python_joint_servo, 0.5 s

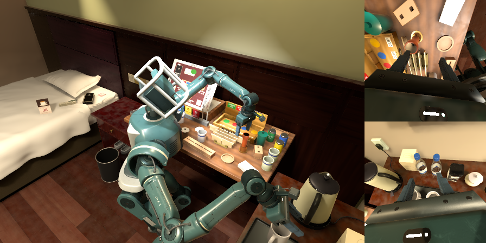R joints 75 59 -38 92 -126 86 27, 592 -433 558, 75 -14 -64, -18 -98 1, 56. L joints 126 31 -119 89 -60 87 2, 481 175 453, -4 6 -100, -72 -69 -1, 74. Torso joints 322. Base. Camera 288 -896 1239, -11 81 -57, 99 14 0
right.servo_j([1.312, 1.033, -0.656, 1.604, -2.192, 1.505, 0.472])
right.gripper.move(0.056)
left.servo_j([2.207, 0.543, -2.083, 1.556, -1.041, 1.519, 0.035])
left.gripper.move(0.074)
torso.move(0.322)
base.move(0.000, 0.000, 0.000)

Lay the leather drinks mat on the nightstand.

left.servo_j([2.230, 0.525, -2.138, 1.740, -1.024, 1.349, 0.563])
left.gripper.move(0.094)
